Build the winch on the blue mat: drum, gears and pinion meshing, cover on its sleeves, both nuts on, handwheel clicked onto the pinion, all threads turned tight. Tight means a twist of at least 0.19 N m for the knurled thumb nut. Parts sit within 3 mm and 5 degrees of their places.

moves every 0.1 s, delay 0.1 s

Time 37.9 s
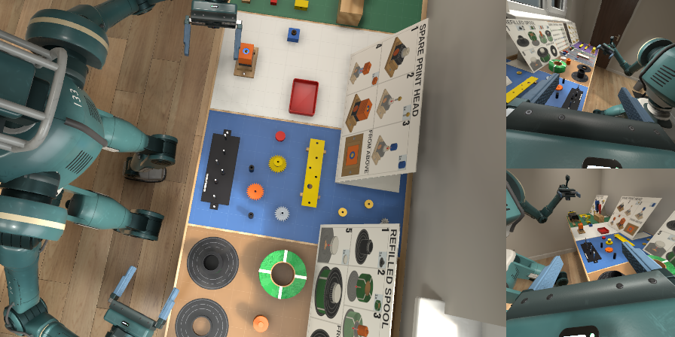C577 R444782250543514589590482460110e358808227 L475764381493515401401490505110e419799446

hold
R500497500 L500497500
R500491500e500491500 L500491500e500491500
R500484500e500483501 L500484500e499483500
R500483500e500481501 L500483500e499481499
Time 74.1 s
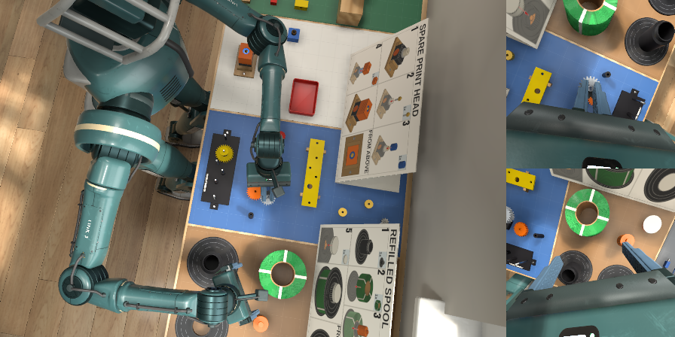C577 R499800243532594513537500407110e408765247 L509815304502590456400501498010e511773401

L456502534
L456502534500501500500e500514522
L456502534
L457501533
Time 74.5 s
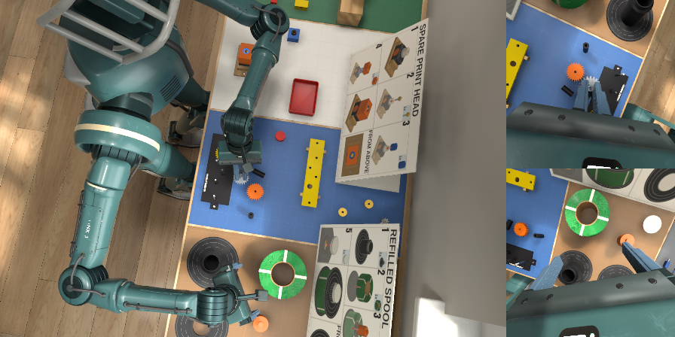C577 R499800243532594513537500407110e408765247 L490815318501589455400501499010e513778413

L460503531
L470509523
L481514514501501501500
L491512506
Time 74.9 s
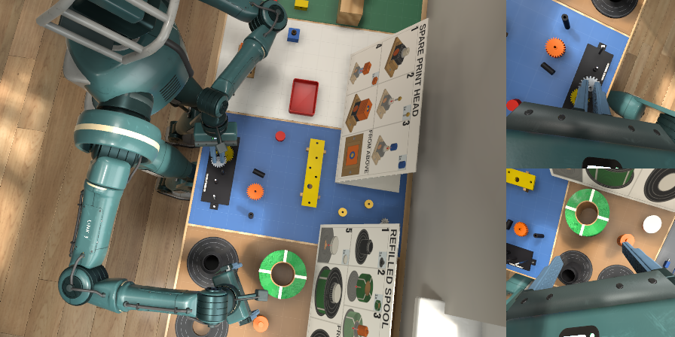C577 R499800243532594512537500407110e408764247 L476817330501589455400501499010e512783419

L497507502
hold
L500501500
hold
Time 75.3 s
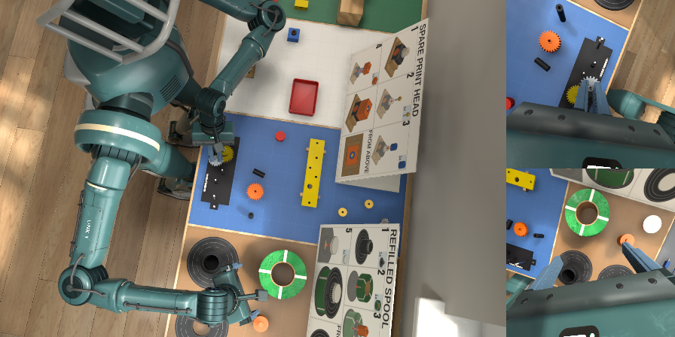C577 R499800243532594512537500407110e408764247 L474820331500590456400500500010e511784420

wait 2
L500501500
L500503501500499500500
L500504501
L500505501
L500505500
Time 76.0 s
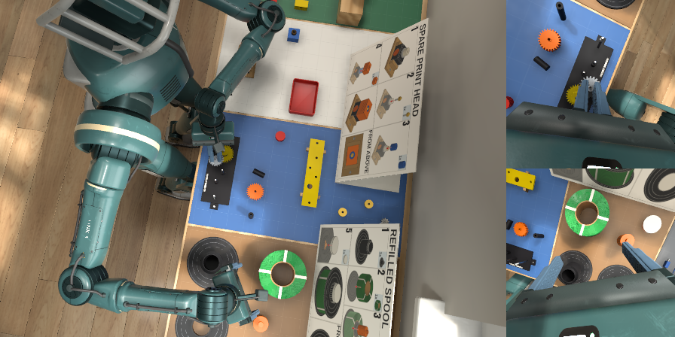C577 R499800243532594512537500407110e408764247 L474821331501590456400500499010e510785420

L500506500
L500506500
L500506500
L500506500
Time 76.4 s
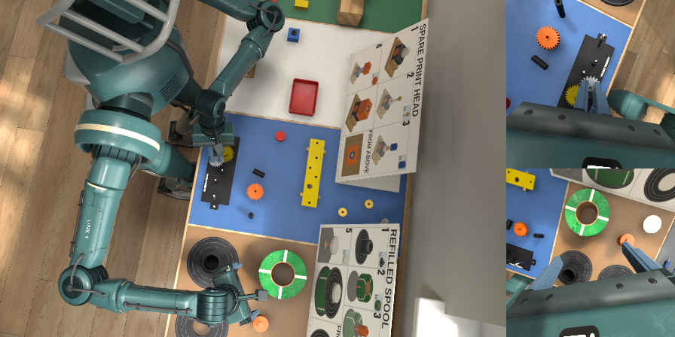C577 R499800243532594512537500407110e408764247 L474823331501590456400500499010e510786421

L500506500
L500506500
L500505500
L500505500
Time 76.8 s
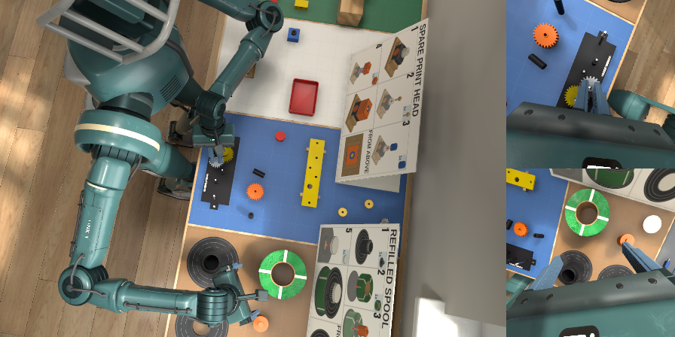C577 R499800243532594512537500407110e408764247 L474826331500590456400500499010e509787421

L500506500
L500506500
L500506500
L500506500
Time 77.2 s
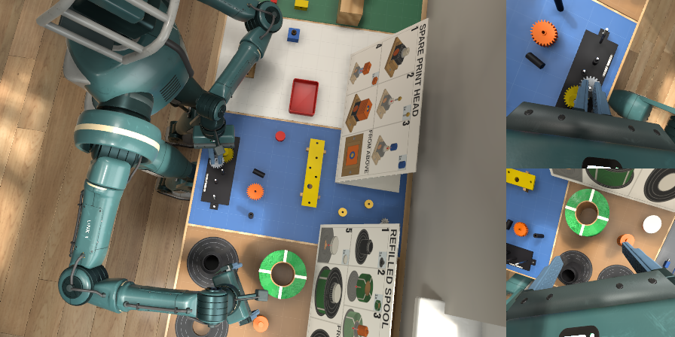C577 R499800243532594512537500407110e408764247 L474828331501590456400500499010e509788422

L500506500
L500505500
L500505500
L500506500
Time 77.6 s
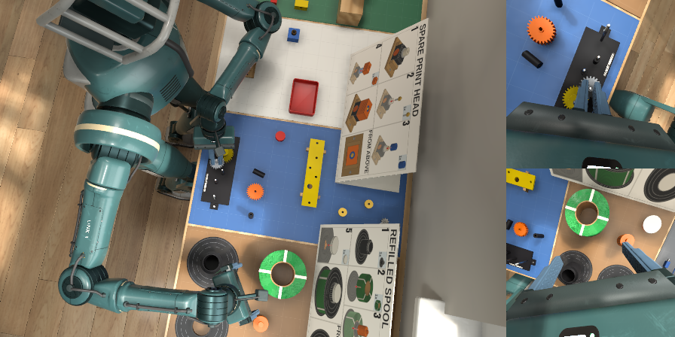C577 R499800243532594512537500407110e408764247 L474830331500590456400500499010e508789422

L501509500
L500500500
hold
hold
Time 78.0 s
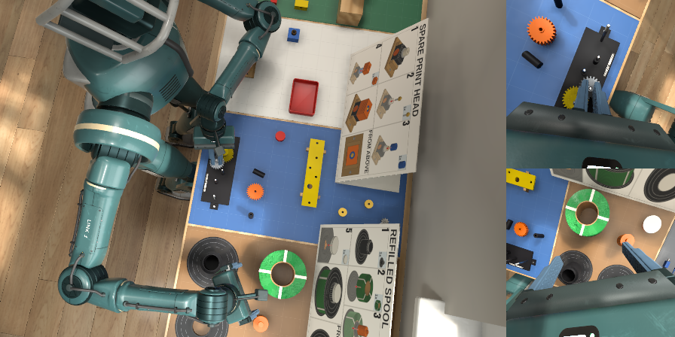C577 R499800243532594512537500407110e408764247 L474830331501589455400500499010e508789423

hold
hold
hold
L500499500
L500498500500502500500
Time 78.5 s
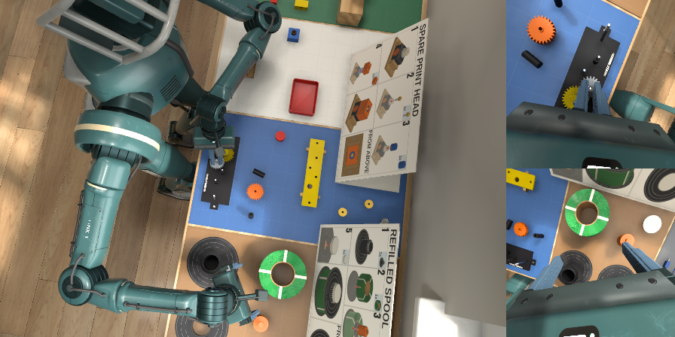C577 R499800243532594512537500407110e408764247 L474831331500590456400500499010e508789422

L500498500500508500500
L500499500500512500500
L500500500500514500500
L499500500500514500500
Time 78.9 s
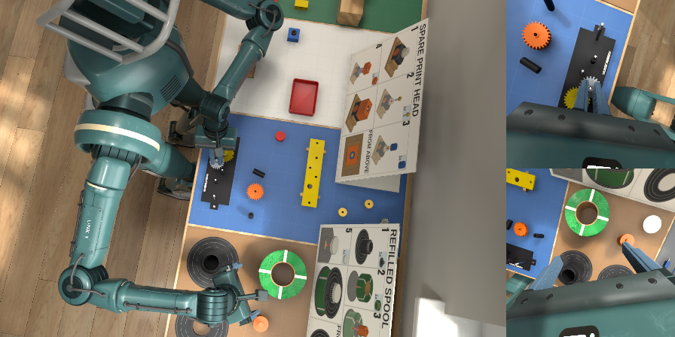C577 R499800243532594512537500407110e408764247 L474830331495590456401500511010e509787423

L499500500499514500500
L500501499499512500500
L500503499
L500504500
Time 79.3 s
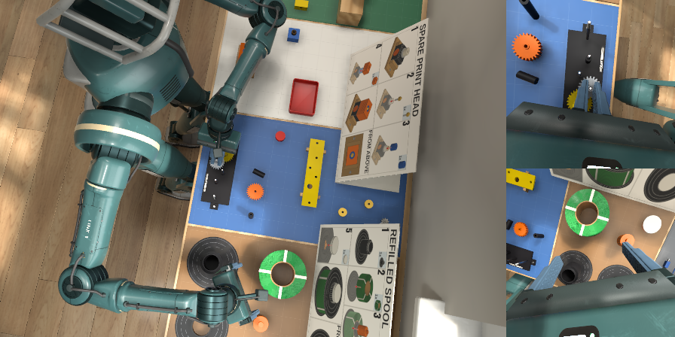C577 R499800243532594512537500407110e408764247 L474830331487590457404500529010e511784424

L500499500
hold
hold
hold
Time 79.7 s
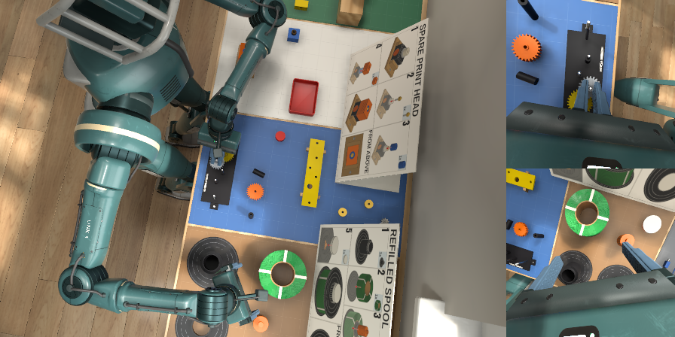C577 R499800243532594512537500407110e408764247 L474830331487590457404500529010e512784424

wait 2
L500499500
L500499500500502500500
L500499500500507500500
L500499500500512500500
L500500500500514500500
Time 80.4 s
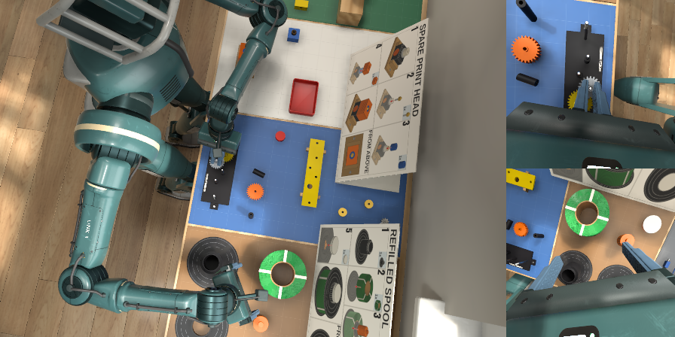C577 R499800243532594512537500407110e408764247 L474830331485590458406500534010e512783424

L500500499500514500500
L500500499500514500500
L500500499500512500500
L500503499
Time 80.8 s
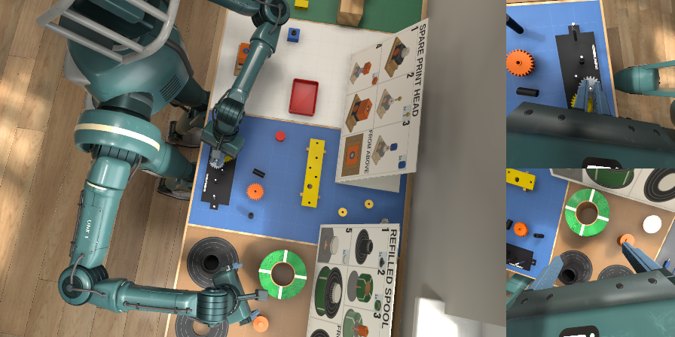C577 R499800243532594512537500407110e408764247 L474830331477590463415500553010e513780423

L500505499
L500499500500500500500
hold
hold
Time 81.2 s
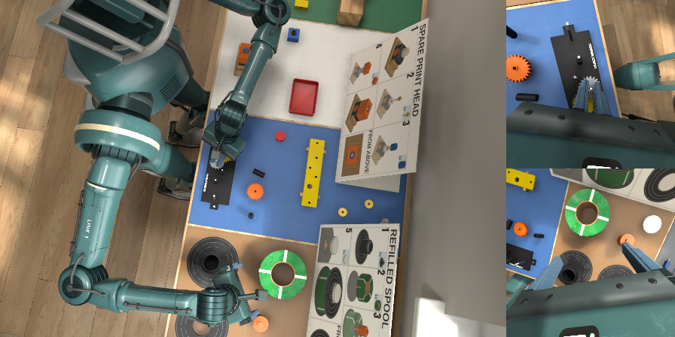C577 R499800243532594512537500407110e408764247 L474831331474590464418500557010e514780422

hold
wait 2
L500499500
L500498500500501500500
L500498500500506500500
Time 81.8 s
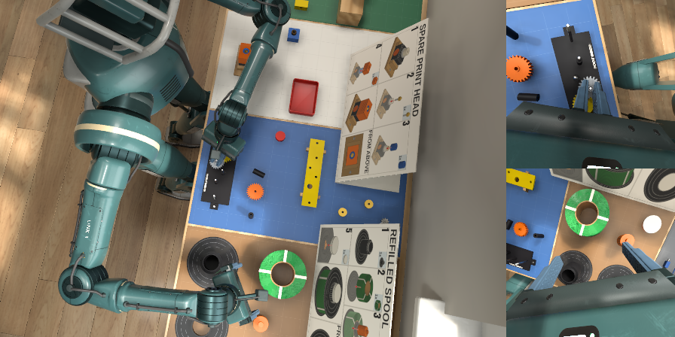C577 R499800243532594512537500407110e408764247 L474830331474590464418500558010e514780422

L500500500500512500500
L500500500500514500500
L500500500500514500500
L500500500500514500500
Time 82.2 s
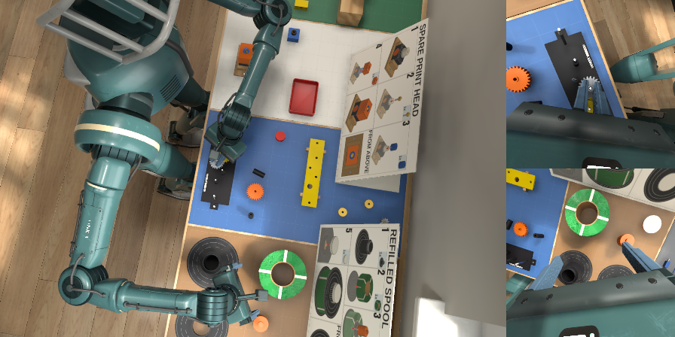C577 R499800243532594512537500407110e408764247 L474830332469590469429499570010e514778421

L500500500500512500500
L500502500500507500500
L500505499
L500507499
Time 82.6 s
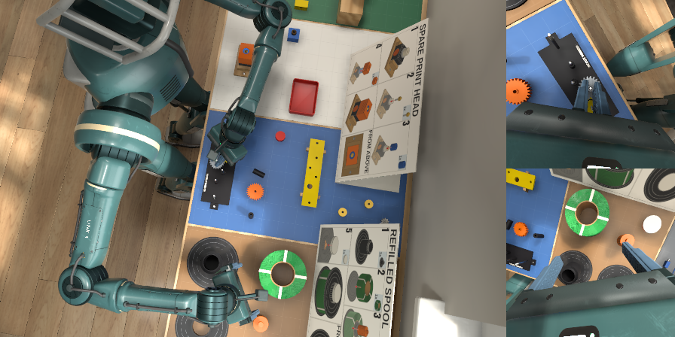C577 R499800243532594512537500407110e408764247 L474830332464590474440499580010e514777418

L500506499
L500506499
L500499500500500500500
L500497500
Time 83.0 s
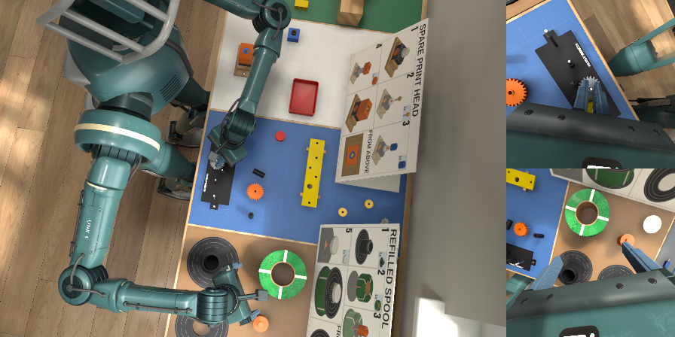C577 R499800243532594512537500407110e408764247 L474833332465590474440499580010e514778418

hold
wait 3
L500499500
L500499500500499500500
L500499500500495500500
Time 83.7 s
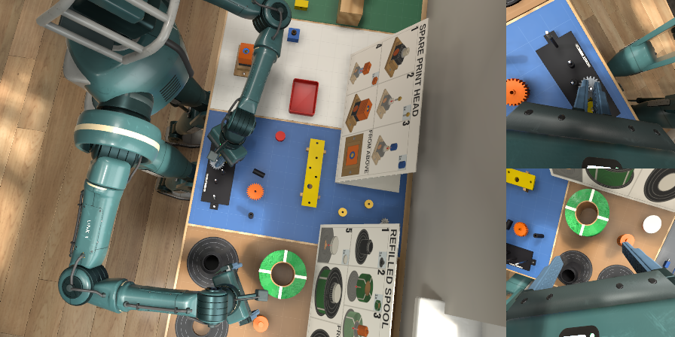C577 R499800243532594512537500407110e408764247 L474832332465590474440499580010e514778418

L500499499500490500500
L500500499500487500500
L501500500500486500500
L501500500500485500500
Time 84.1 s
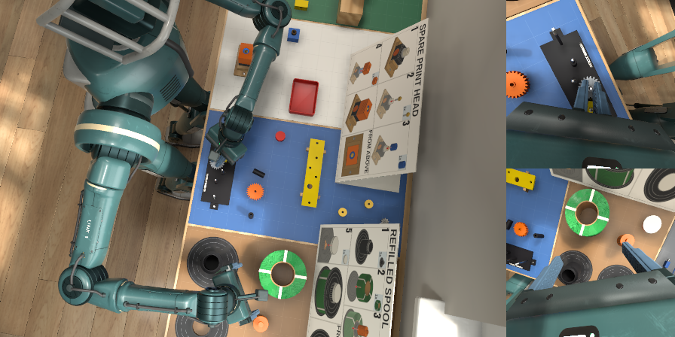C577 R499800243532594512537500407110e408764247 L474831332468590470430499572010e514779420

L500501500500486500500
L500503500500491500500
L500505500
L500505500
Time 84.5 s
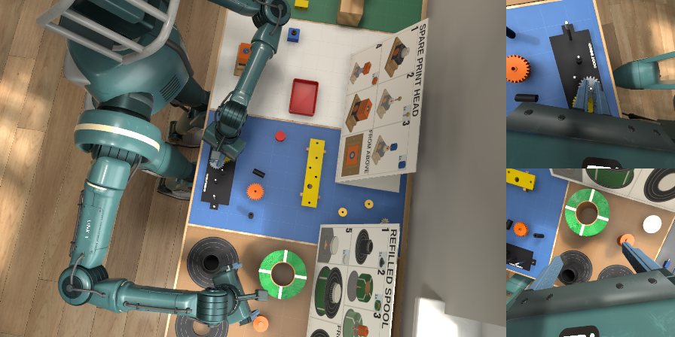C577 R499800243532594512537500407110e408764247 L474832332474590465418499557010e514780422

hold
hold
L500501500500500500511
hold
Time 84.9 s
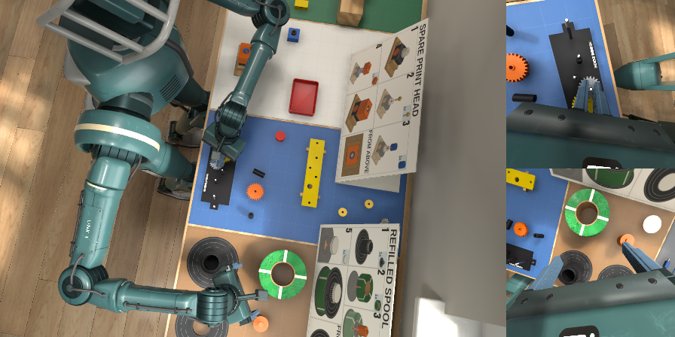C577 R499800243532594512537500407110e408764247 L474833332474590464418499557010e513781422

hold
hold
L501498500
L500488500
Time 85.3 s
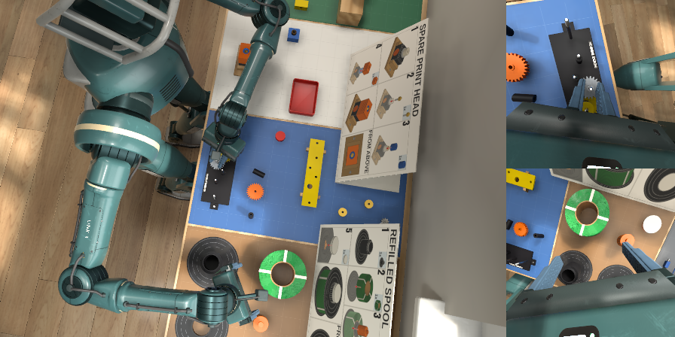C577 R499800243532594512537500407110e408764247 L474833332474590464418499557020e513781422

L501477499500499500540
L504471496500496500540
L508472492500492500540
L514483488501487500540
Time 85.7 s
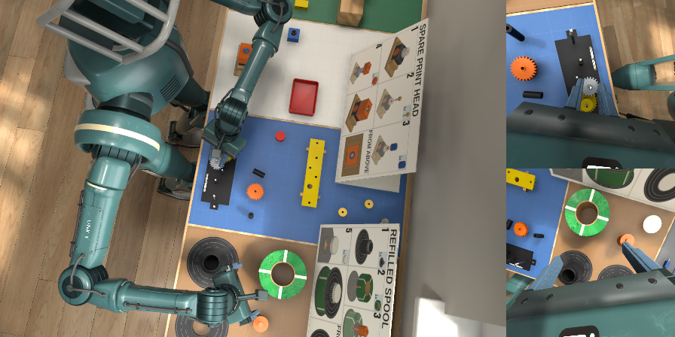C577 R499800243532594512537500407110e408764247 L475825331475590464416499555030e515777422

L518494486501484500500
L521500485501483500500
L520501485501483500500
L520501485501482499500
